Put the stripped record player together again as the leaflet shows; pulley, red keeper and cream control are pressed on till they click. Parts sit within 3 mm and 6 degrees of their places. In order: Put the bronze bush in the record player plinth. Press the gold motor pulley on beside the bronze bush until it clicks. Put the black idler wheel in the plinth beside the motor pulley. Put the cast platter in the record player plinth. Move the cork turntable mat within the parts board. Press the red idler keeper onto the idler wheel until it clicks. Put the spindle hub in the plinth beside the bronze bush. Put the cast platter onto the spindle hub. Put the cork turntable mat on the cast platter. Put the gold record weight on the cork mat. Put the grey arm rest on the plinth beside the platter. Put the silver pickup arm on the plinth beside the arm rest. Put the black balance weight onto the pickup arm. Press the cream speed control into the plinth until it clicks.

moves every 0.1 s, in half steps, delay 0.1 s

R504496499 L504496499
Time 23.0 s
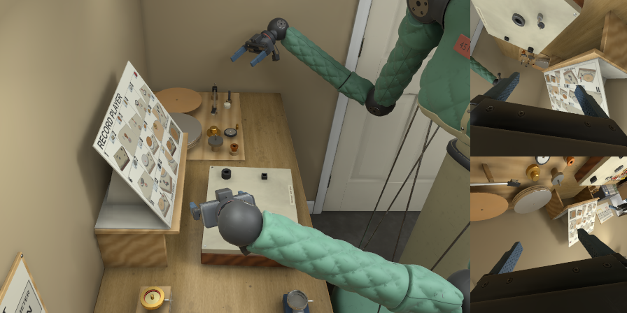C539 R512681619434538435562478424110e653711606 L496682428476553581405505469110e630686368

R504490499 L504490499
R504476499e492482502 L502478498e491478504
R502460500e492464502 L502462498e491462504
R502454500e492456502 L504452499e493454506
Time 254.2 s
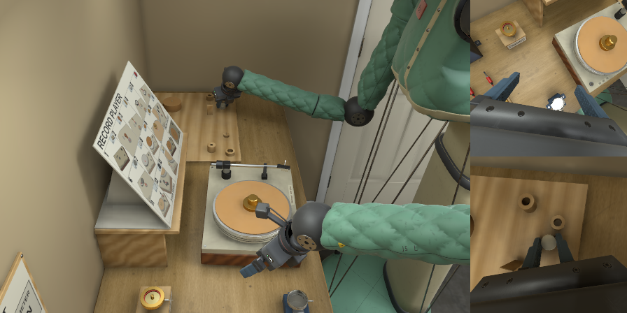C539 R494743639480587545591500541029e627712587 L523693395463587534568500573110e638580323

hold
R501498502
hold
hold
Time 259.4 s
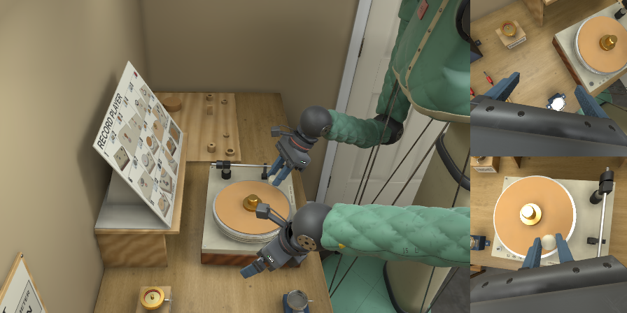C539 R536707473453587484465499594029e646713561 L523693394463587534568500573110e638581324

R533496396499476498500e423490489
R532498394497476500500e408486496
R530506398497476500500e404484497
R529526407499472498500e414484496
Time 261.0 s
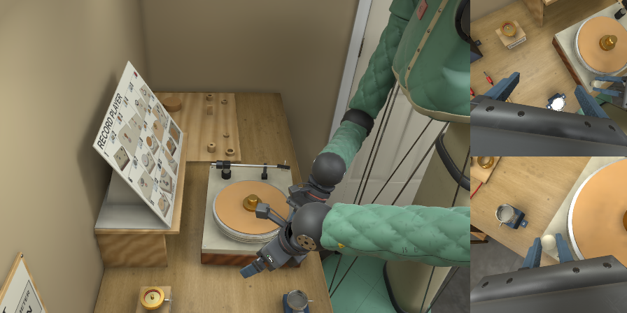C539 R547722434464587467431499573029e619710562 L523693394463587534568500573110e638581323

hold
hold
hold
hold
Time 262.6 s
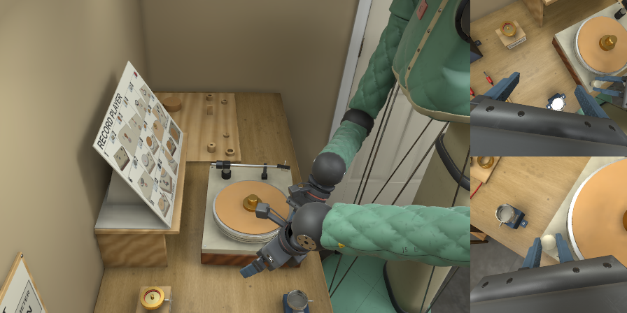C539 R547722434464587467431499573029e619710562 L523693395463587534568500573110e638581324

hold
hold
hold
hold
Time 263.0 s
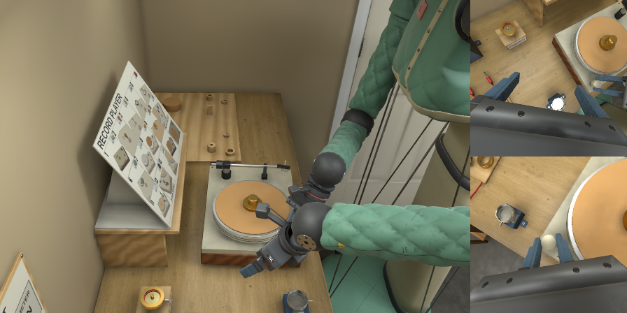C539 R547722434464587467431499573029e619710562 L523693395463587534568500573110e638581324

hold
R501498502499498498500
R501502502
R501504502
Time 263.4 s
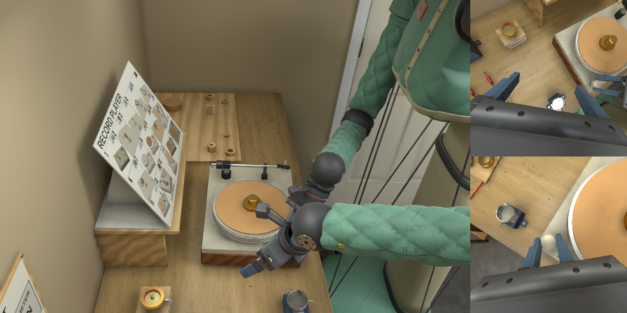C539 R547723434465587466431500572029e619710562 L523693395463587534568500573110e638581324

R502506503
R502506503
R501508502
R503506500
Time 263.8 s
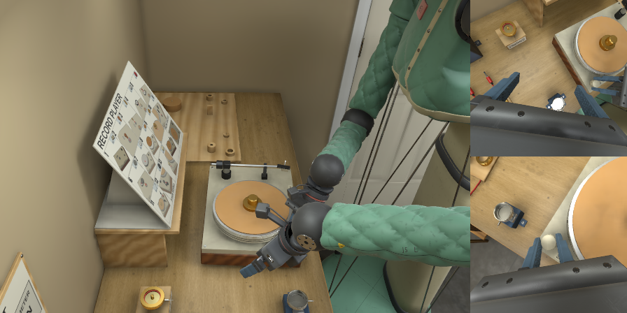C539 R547724434465587466431500572029e619710563 L523693395463587534568500573110e638581324

R501506502
R501504502
hold
hold
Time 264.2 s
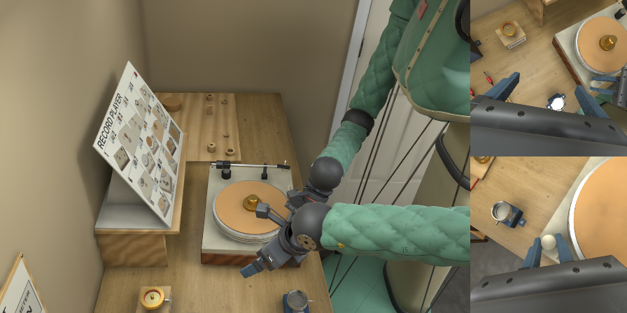C539 R547726434465587466431500572029e620710563 L523693395463587534568500573110e638581324

hold
hold
hold
hold
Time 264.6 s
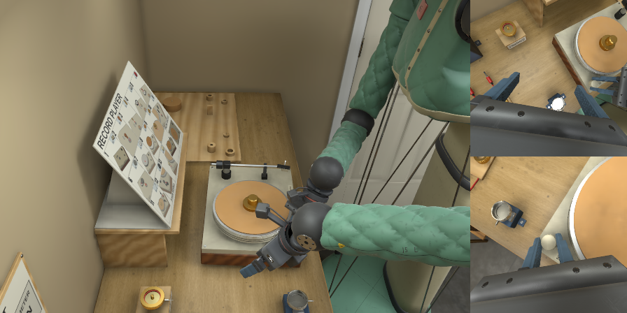C539 R547726434465587466431500572029e620710563 L523693395463587534568500573110e638581324

hold
hold
hold
hold
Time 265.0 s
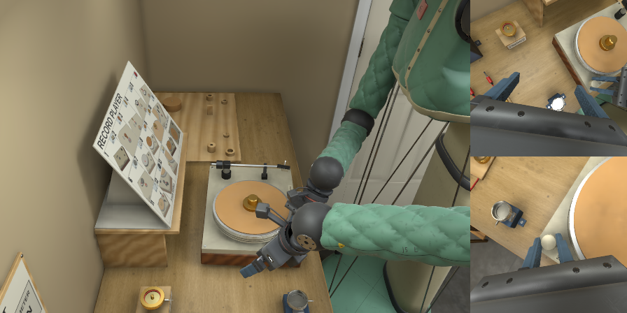C539 R547726434465587466431500572029e620710563 L523693395463587534568500573110e638581324

hold
hold
R501502502
R501508502
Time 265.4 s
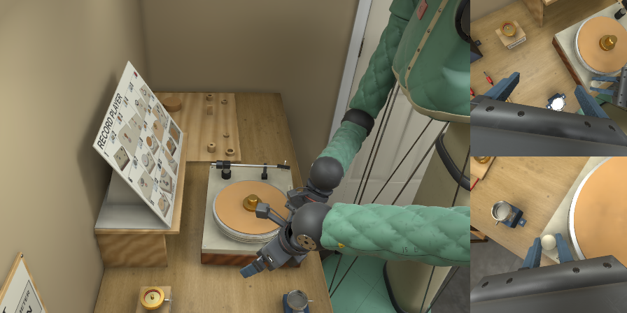C539 R547726434465587466431500572029e620710563 L523693395463587534568500573110e638581324

R501512502
R501516502
R501518502
R501520502
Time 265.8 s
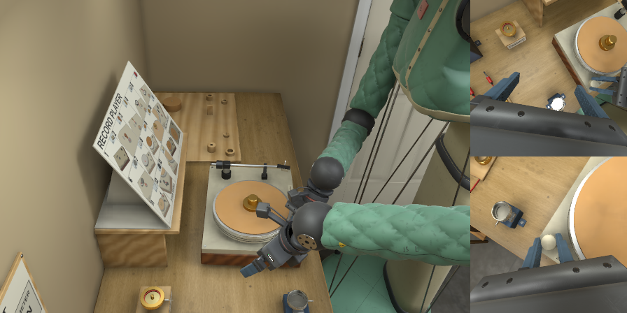C539 R547726434464587465431500572029e620710563 L523693395463587534568500573110e638581324

R501522502
R501520502
R502508503
R501496502
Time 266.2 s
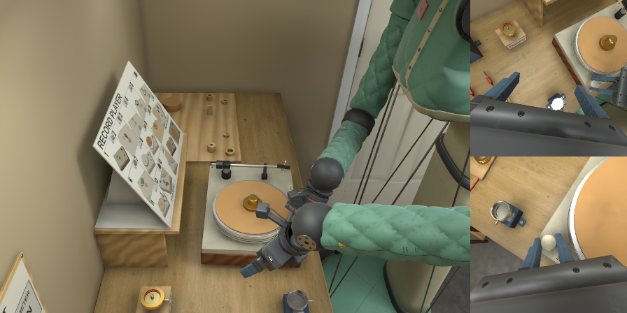C539 R547727434464587465431500572029e620710563 L523693395463587534568500573110e638581324

R501492502
R501490502
hold
R501488502
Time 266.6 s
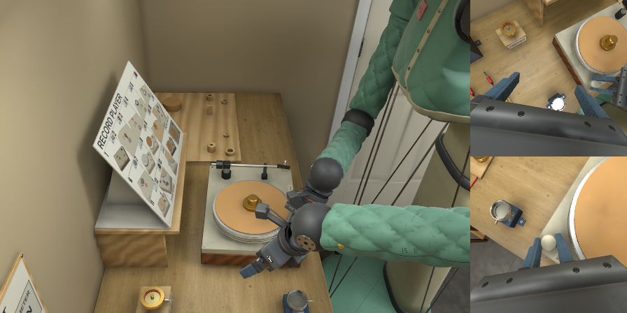C539 R547727434465587466431500572029e620710563 L523693394463587534568500573110e638580323

hold
hold
hold
hold
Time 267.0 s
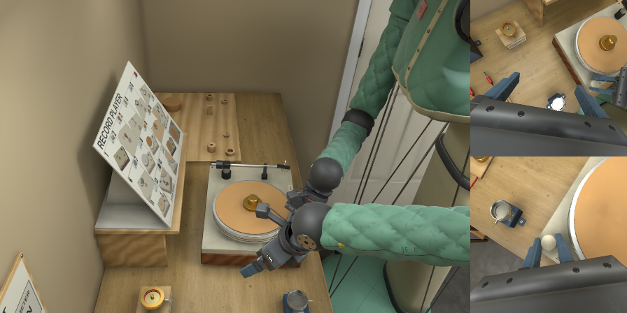C539 R547727434465587466431500572029e620710563 L523693394463587534568500573110e638580323

hold
hold
R502496503500500500500
hold
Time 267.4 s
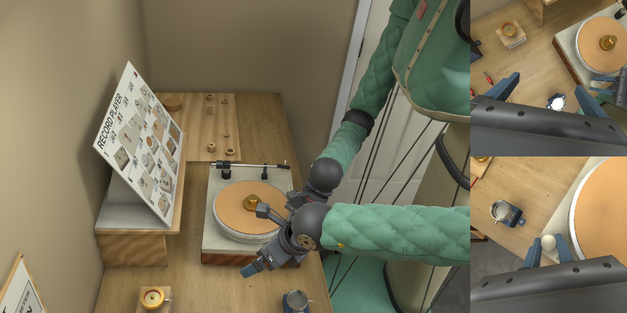C539 R547727434465587466431500572029e620710563 L523693395463587534568500573110e638580323

hold
hold
R501496502
hold
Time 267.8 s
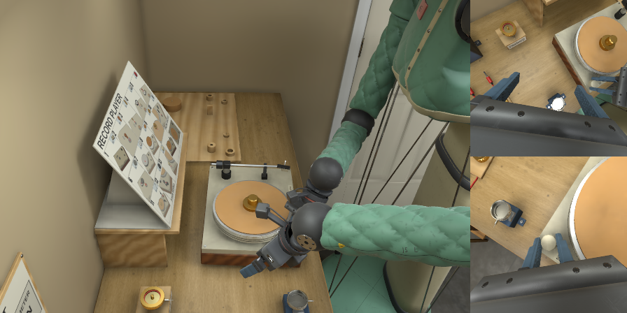C539 R547727434466587466430501572029e620710563 L523693395463587534568500573110e638580323

hold
hold
R501496502500500500510
R501496502500500500509
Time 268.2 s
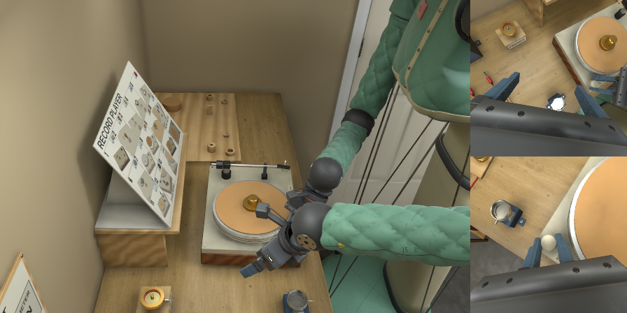C539 R547727434466588466430501572029e620710563 L523693395463587534568500573110e638581323

hold
hold
R502492503
R502470503500500503500
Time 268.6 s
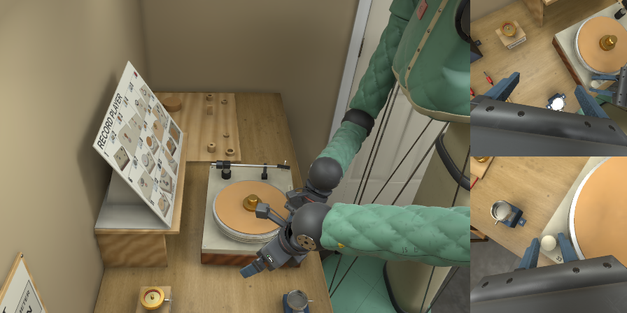C539 R547726434466588466430501572038e620710563 L523693395463587534568500573110e638581324

R505444506500500503508
R516428521
R528426539500500500523
R540440555
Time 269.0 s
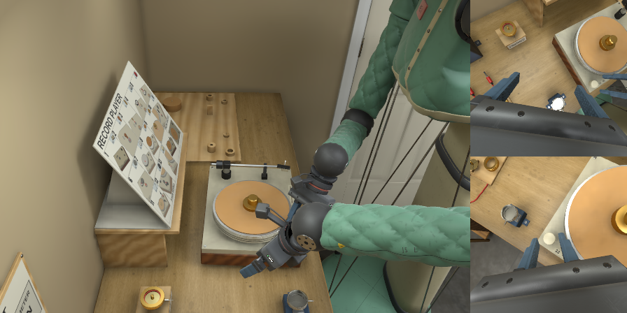C539 R549714437465587466430500572050e619710563 L523693394463587534568500573110e638580323

R546450563500500500512
R546460563
R543466558500502500508
R533474545
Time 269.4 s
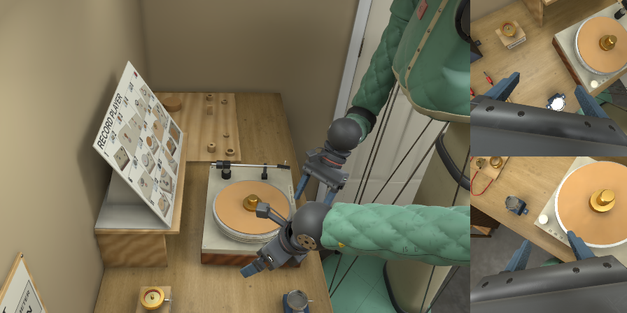C539 R560703451465587466431500572080e626712573 L523693395463587534568500573110e638581323

R526478533
R516486521e493498508
R509492511e490498503
Re494498495
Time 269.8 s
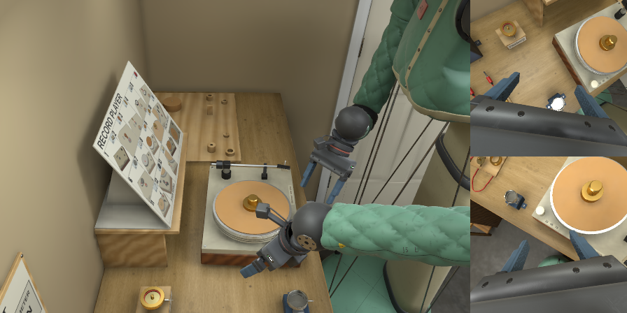C539 R563700456464587466431500572080e627712577 L523693394463587534568500573110e638581323

R502498503
hold
hold
hold
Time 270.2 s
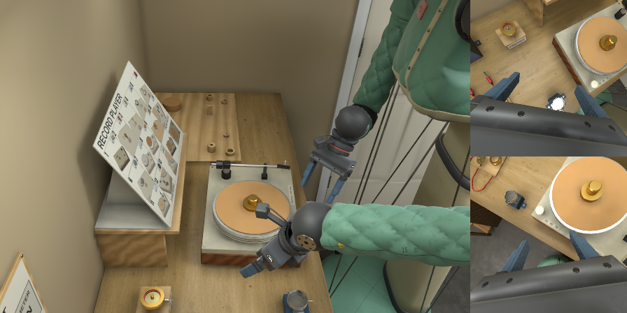C539 R563700456465587466431500572080e627712577 L523693395463587534568500573110e638581324

hold
hold
hold
hold
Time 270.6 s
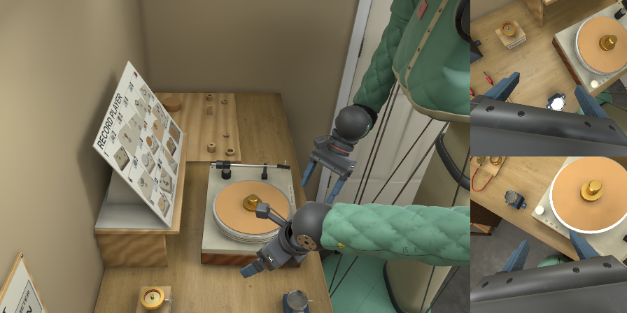C539 R563700456465587466431500572080e627712577 L523693395463587534568500573110e638581324

hold
hold
hold
hold
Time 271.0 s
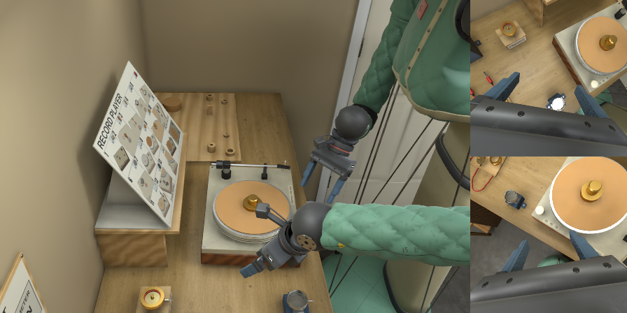C539 R563700456465587466431500572080e627712577 L523693395463587534568500573110e638581324

hold
hold
hold
hold
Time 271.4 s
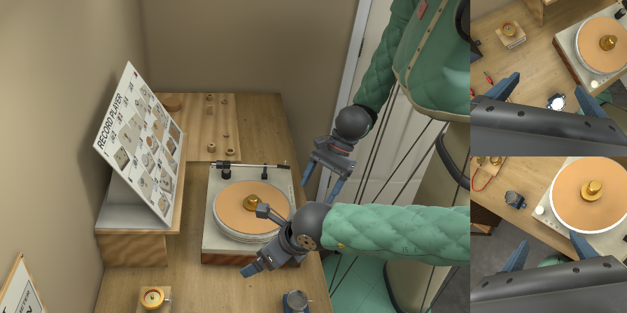C539 R563700456465587466431500572080e627712577 L523693395463587534568500573110e638581324

hold
hold
hold
hold
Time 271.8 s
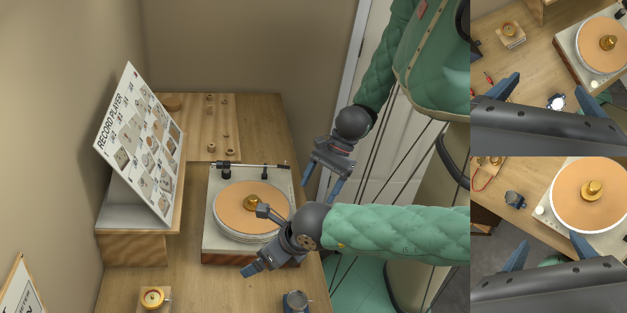C539 R563700456465587466431500572080e627712577 L523693395463587534568500573110e638581324

hold
hold
hold
hold
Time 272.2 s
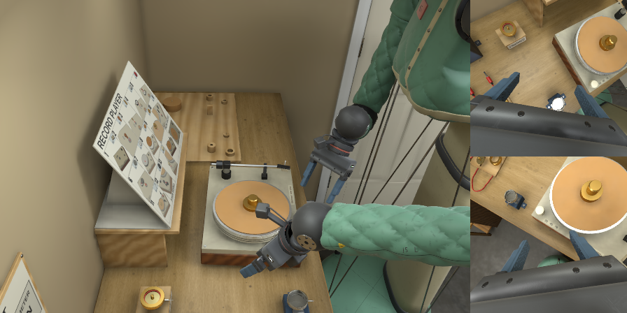C539 R563700456465587466431500572080e627712577 L523693395463587534568500573110e638581324

hold
hold
hold
hold
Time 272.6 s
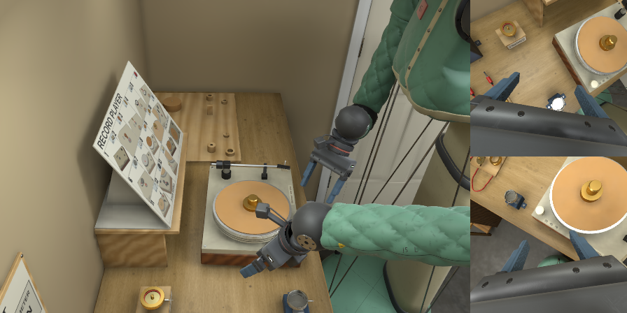C539 R563700456465587466431500572080e627712577 L523693395463587534568500573110e638581324

hold
hold
hold
hold
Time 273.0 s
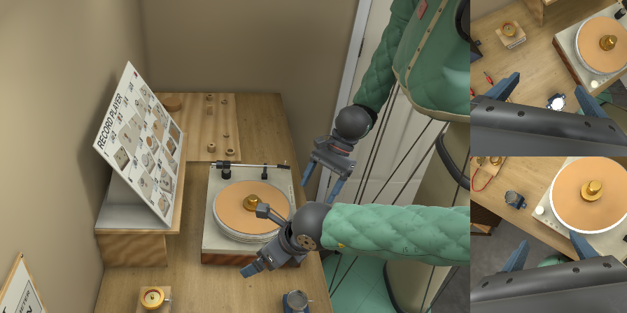C539 R563700456465587466431500572080e627712577 L523693395463587534568500573110e638581324

hold
hold
hold
hold
